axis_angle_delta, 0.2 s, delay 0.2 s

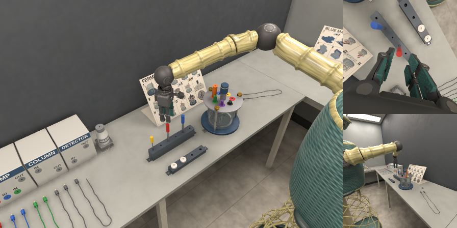R 736 266 249, -1 -1 -100, -57 82 0, 35. Base. Camera -34 775 1112, 60 -42 -68, -59 -80 -3

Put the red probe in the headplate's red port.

position: 0.1 -0.1 -0.4; rotation: 0.60 -0.63 -0.49 0.3
base: 0.0 0.0 0.0
